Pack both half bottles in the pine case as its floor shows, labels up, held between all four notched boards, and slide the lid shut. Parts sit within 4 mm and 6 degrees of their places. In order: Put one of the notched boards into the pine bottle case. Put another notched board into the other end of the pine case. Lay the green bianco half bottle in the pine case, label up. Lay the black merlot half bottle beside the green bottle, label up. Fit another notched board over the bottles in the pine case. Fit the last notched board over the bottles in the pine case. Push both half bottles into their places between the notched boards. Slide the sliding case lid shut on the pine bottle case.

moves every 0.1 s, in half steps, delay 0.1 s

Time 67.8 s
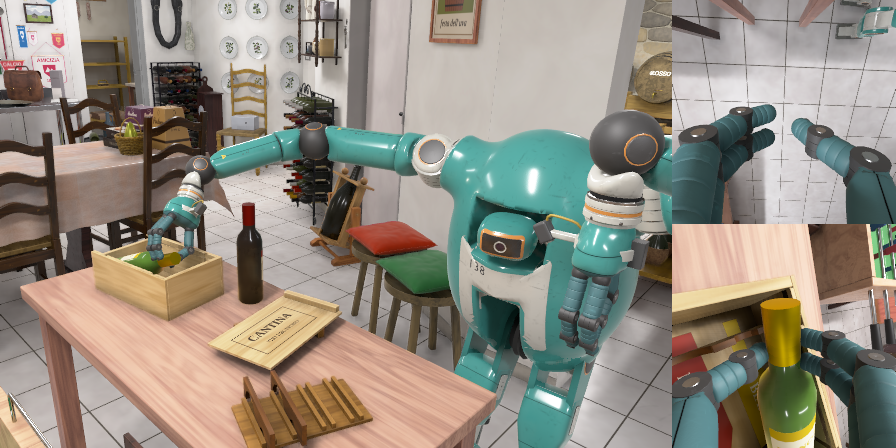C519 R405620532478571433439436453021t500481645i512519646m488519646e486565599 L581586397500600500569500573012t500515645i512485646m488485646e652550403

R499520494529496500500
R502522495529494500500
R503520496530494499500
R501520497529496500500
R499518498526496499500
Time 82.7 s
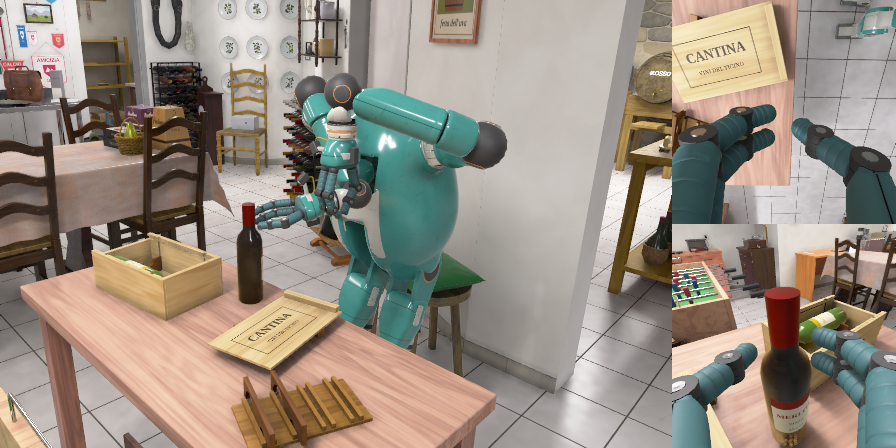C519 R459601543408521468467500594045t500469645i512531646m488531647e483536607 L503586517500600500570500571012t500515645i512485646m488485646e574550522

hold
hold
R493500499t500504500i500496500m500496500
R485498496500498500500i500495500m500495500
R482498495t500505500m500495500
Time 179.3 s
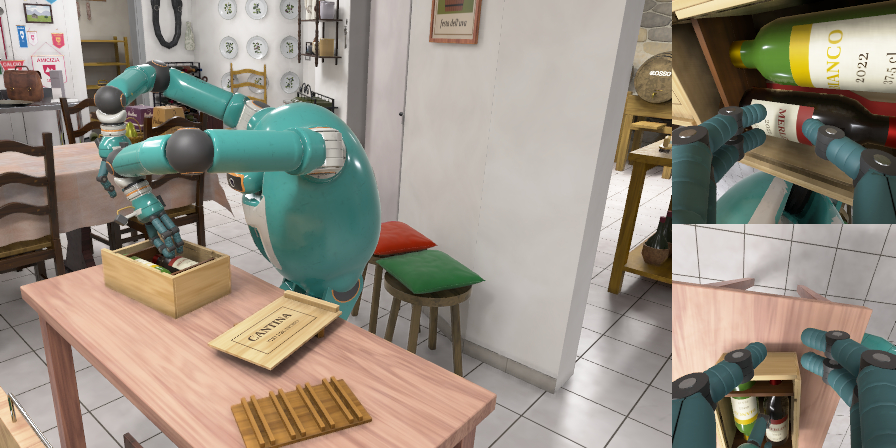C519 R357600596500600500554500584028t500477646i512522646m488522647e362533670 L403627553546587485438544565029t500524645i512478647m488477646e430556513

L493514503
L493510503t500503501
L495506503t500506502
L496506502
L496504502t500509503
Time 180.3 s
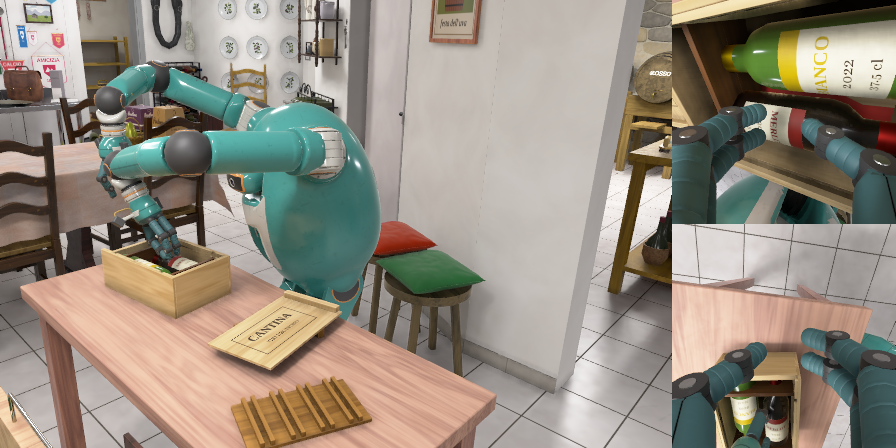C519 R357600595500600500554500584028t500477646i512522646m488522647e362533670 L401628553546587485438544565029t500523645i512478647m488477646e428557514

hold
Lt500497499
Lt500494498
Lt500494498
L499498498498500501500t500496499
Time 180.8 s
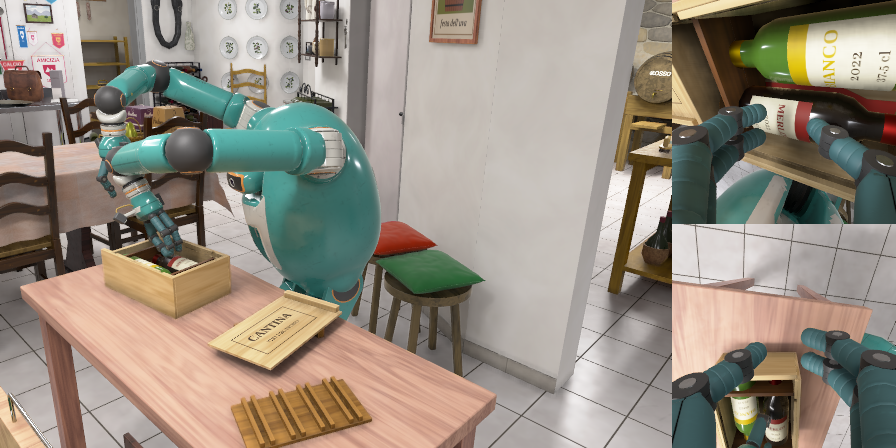C519 R357600596500600500554500584028t500477646i512522646m488522647e362533670 L402626553546587485438544565032t500527646i512478647m488477646e429556514

L498496490493496503500
L496494482486494509500
L495490471482490513500
L493490466479488516500
L495494465475488518500
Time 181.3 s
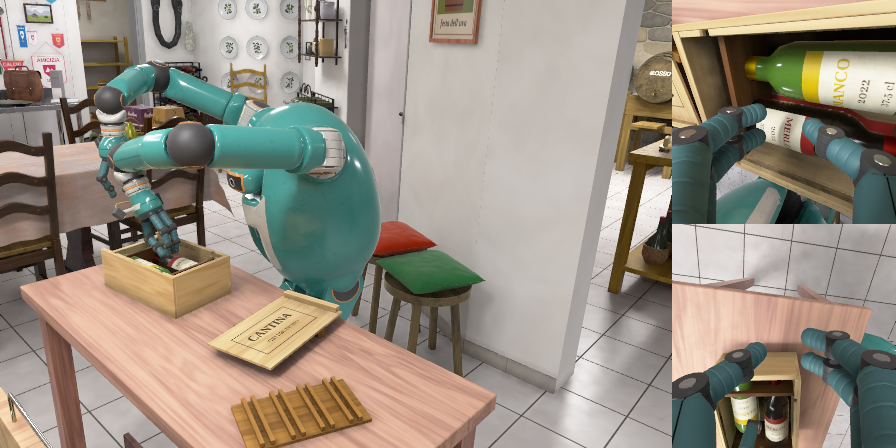C519 R357600596500600500554500584028t500477646i512522646m488522647e362533670 L401624548541589478431546556030t500524645i512478647m488477646e430553513

L495500465474488516500
L493504466474488516500
L494508468476488515500
L495512476484492512500e501492502
L495516485492496506500
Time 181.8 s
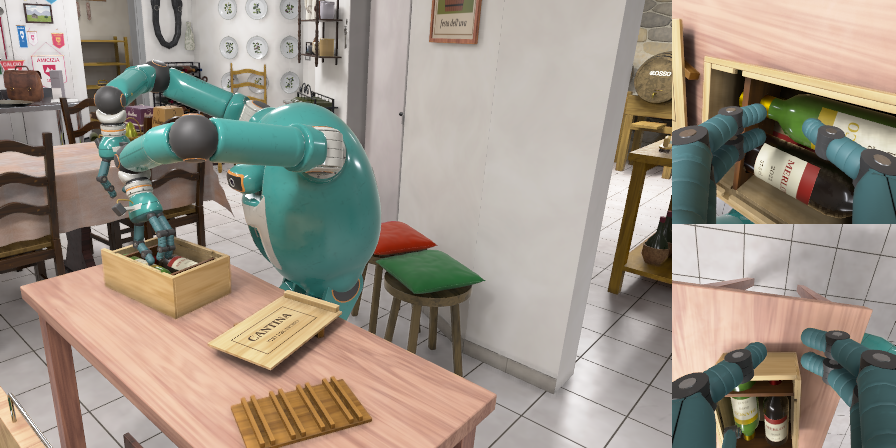C519 R357600596500600500554500584028t500477646i512522646m488522647e362533670 L399625539530587462419545538030t500524645i512478647m488477646e432549512

L497510493
L499504498498500501500
L500500500
hold
hold
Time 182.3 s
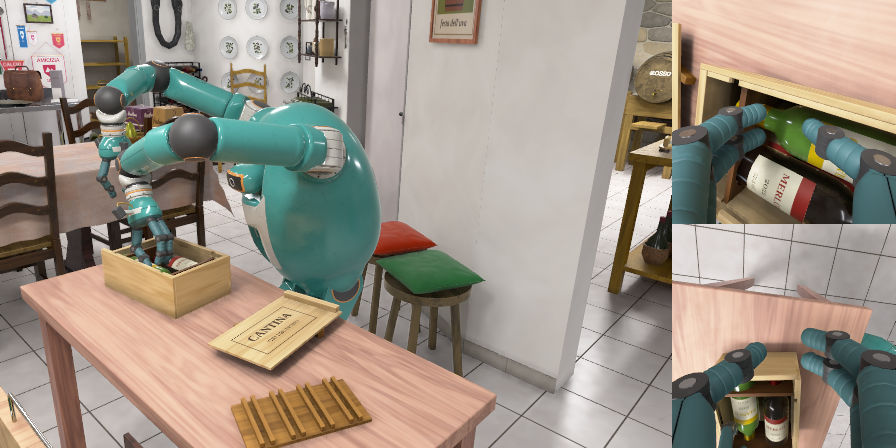C519 R357600596500600500554500584028t500477646i512522646m488522647e362533670 L398626537529587460418544536030t500524645i512478647m488477646e432549512

L502504499
L502508499500498500500
L502512499
L500514500
L497510499
L497510499
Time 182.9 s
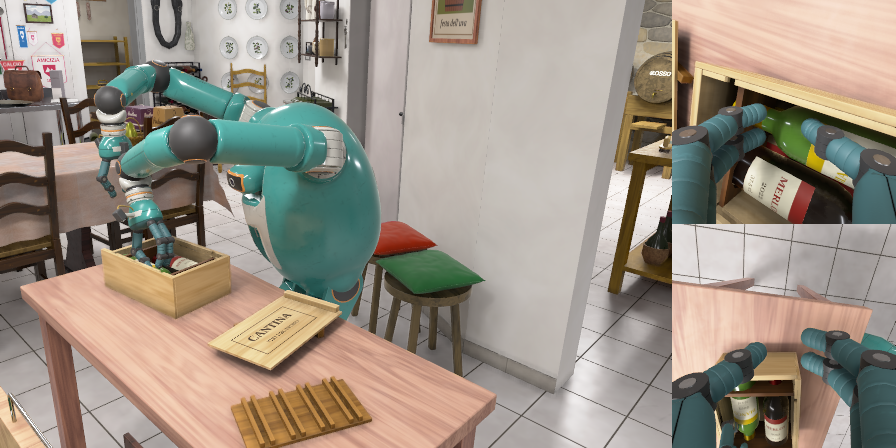C519 R357600596500600500554500584028t500477646i512522646m488522647e362533670 L398628537529587460417544535028t500523645i512478647m488477646e432550512

L496508497t500503501
L496508497t500505502
Lt500506502
L500504500t500507502
L502498499t500508503
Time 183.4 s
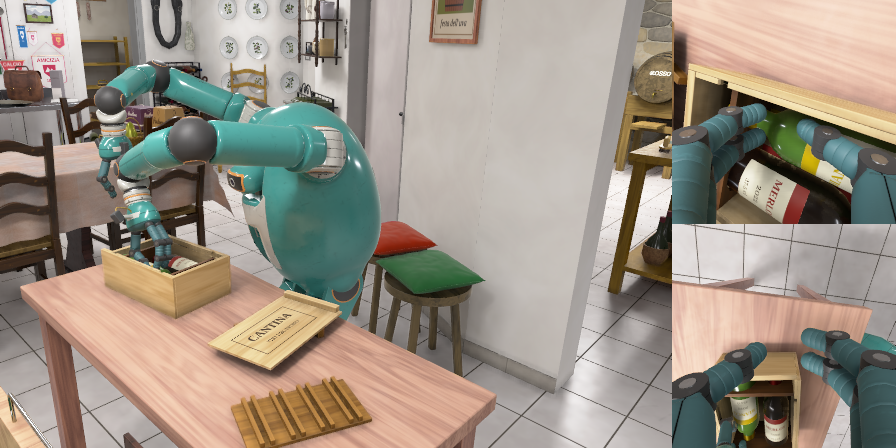C519 R357600596500600500554500584028t500477646i512522646m488522647e362533670 L397629537529587460417544535025t500520644i512478647m488477646e431551512

L504492498t500509503
L504486500t500509503
L504484500
L503488501t500501500
Lt500496499
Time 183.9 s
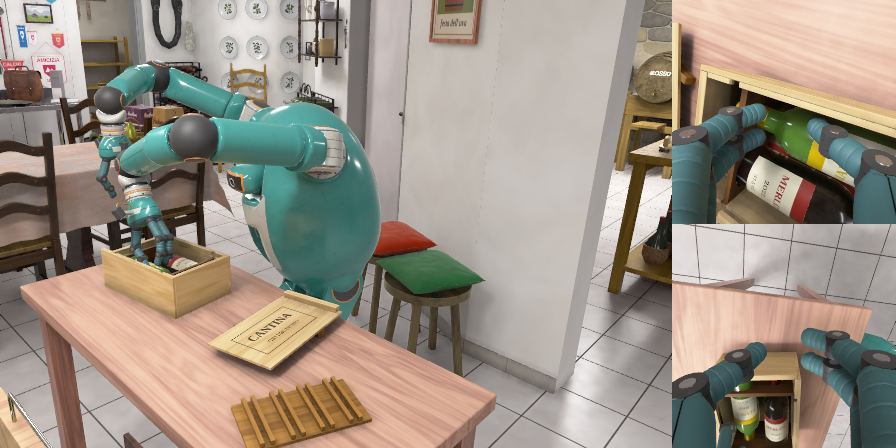C519 R357600596500600500554500584028t500477646i512522646m488522647e362533670 L398626537529587460417544535034t500529647i512478647m488477646e432549512

Lt500495498
hold
hold
L504504498
L505510497
L505516497
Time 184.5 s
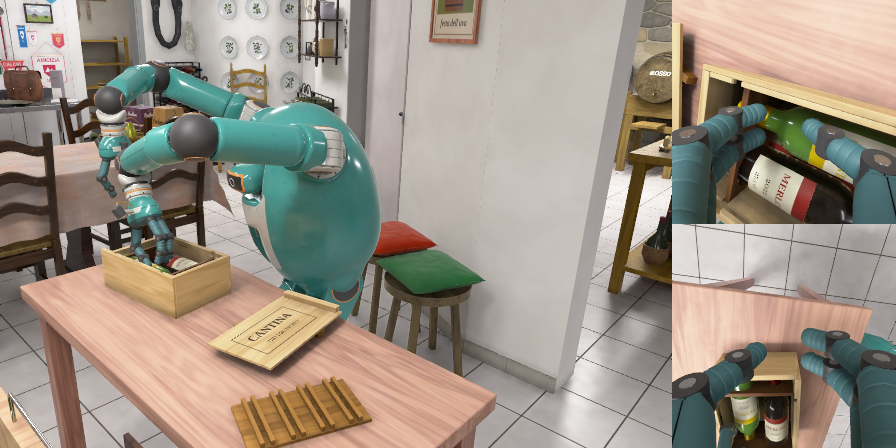C519 R357600596500600500554500584028t500477646i512522646m488522647e362533670 L398626537529587460417544535029t500524645i512478647m488477646e433549512

L504520498
L499514498
L499510498
L501510497t500503502
L500508496t500505502
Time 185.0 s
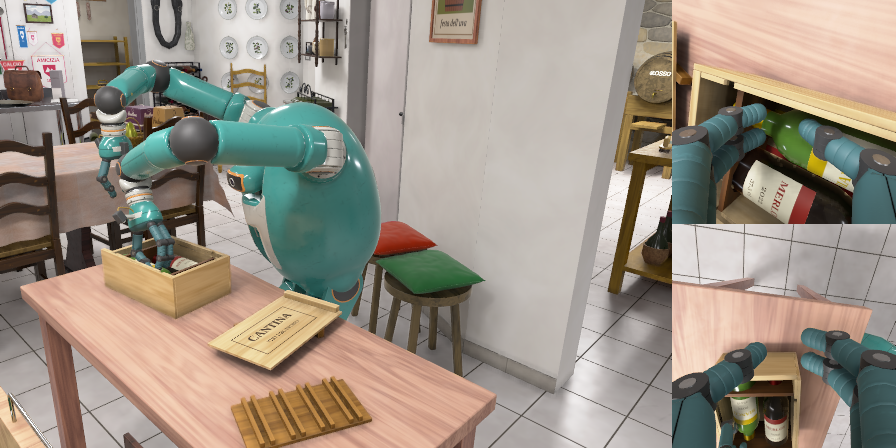C519 R357600596500600500554500584028t500477646i512522646m488522647e362533670 L399629536529587460417544535026t500521644i512478647m488477646e433550511

hold
Lt500507503
L502500499t500508503
L503492501t500509503
L500486504t500509502
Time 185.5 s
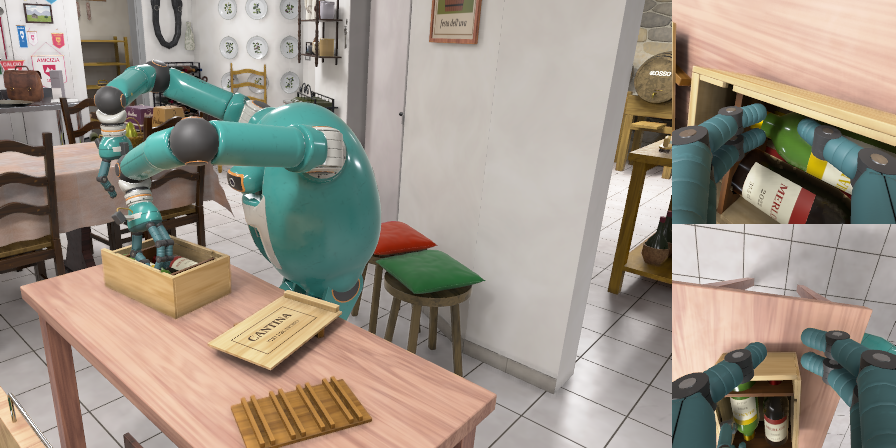C519 R357600596500600500554500584028t500477646i512522646m488522647e362533670 L399629536529587460417544535026t500521645i512478647m488477646e433550511

L497482508
L498486505t500501500
Lt500496499
L500500500
Lt500496499
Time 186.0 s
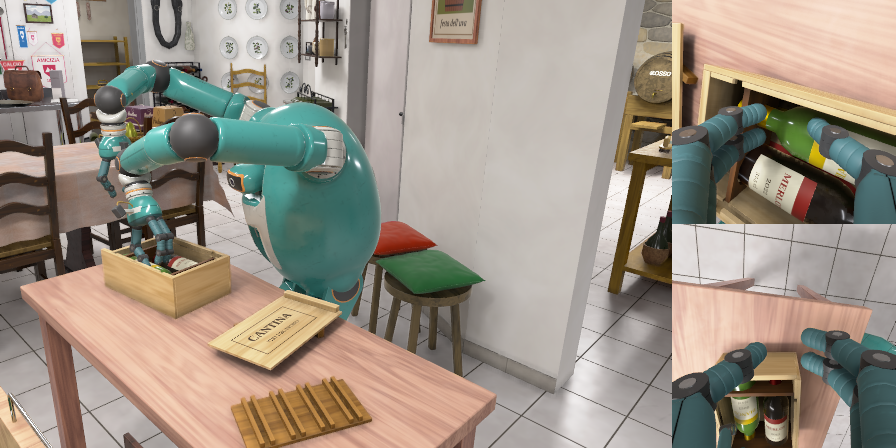C519 R357600596500600500554500584028t500477646i512522646m488522647e362533670 L398626537529587460417544535034t500529647i512478647m488477646e433549512

hold
L505504502
L508508503
L507514501
L504520498
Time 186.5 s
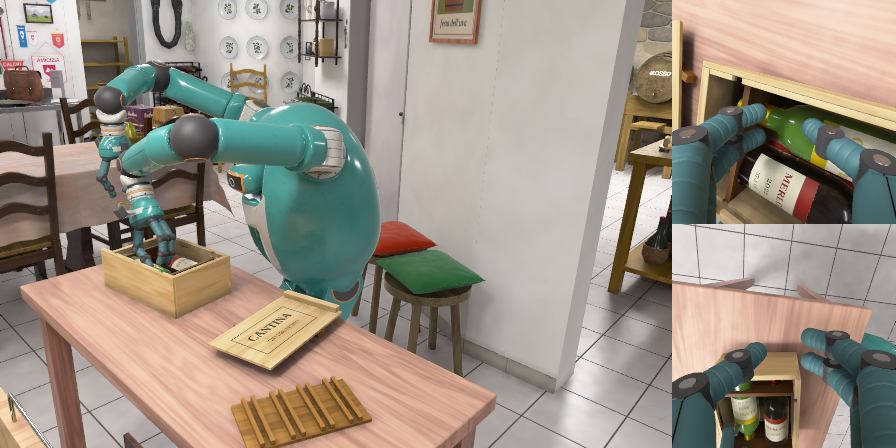C519 R357600596500600500554500584028t500477646i512522646m488522647e362533670 L399627537529587460417544535030t500524646i512478647m488477646e433549511

L501516497
L498512496
L499512494t500504501
L499510494
Lt500507502
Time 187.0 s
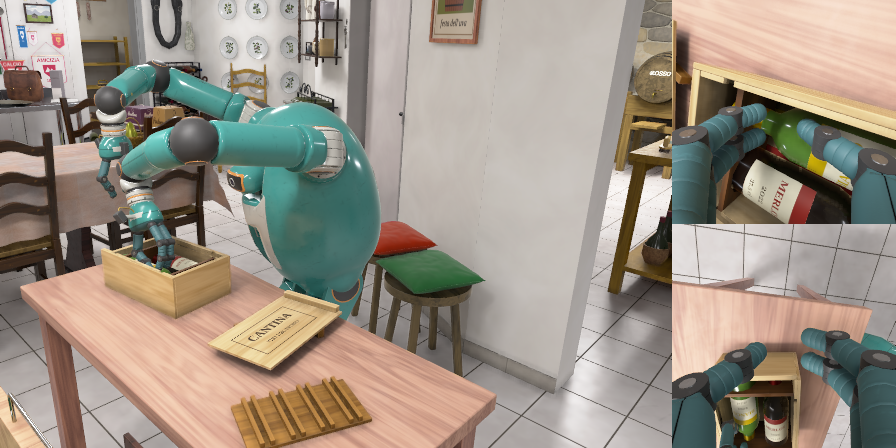C519 R357600596500600500554500584028t500477646i512522646m488522647e362533670 L399629536529587460417544535025t500519644i512478647m488477646e433551511

Lt500508503
Lt500509503
Lt500510503
Lt500511503
hold
L500508500t500512503
L499508498t500513504
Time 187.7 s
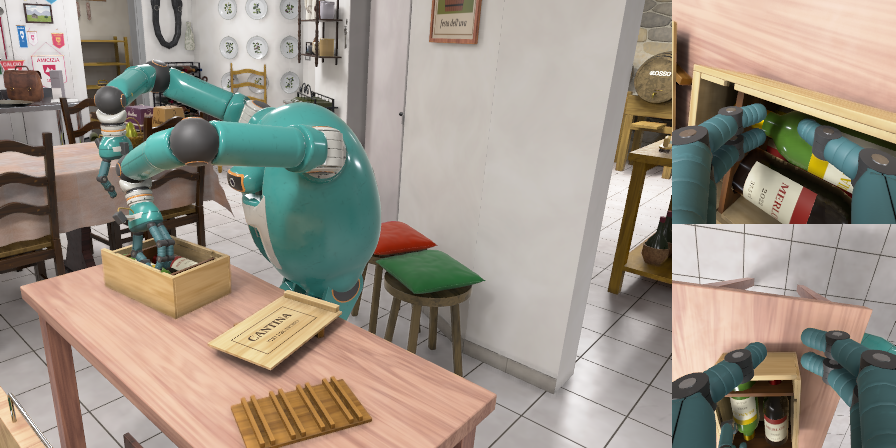C519 R357600596500600500554500584028t500477646i512522646m488522647e362533670 L399629536529587460417544535026t500520644i512478647m488477646e433551511

L499502498
L501494502t500512503
L499484507
L498478510t500503500
L496484506t500495499
